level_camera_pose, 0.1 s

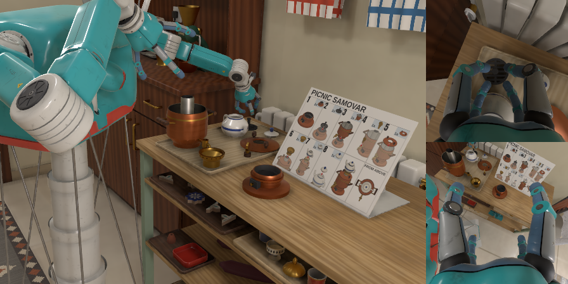R -97 209 1067, 48 62 62, 47 41 -78, 126, tips 0 -73 123, 72 0 123, 0 72 123, -72 0 123. L 171 581 1885, 28 84 47, 91 -38 14, 36, tips 0 25 123, 25 0 123, 0 -25 123, -25 0 123. Base. Camera 675, 1 36 93, 100 -4 0
R476552517548562562547541422126t500500500i500500500m500500500r500500500 L543645721528584547591462514036t500500500i500500500m500500500r500500500 B500500500

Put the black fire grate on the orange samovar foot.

L543651723528584547591462514037
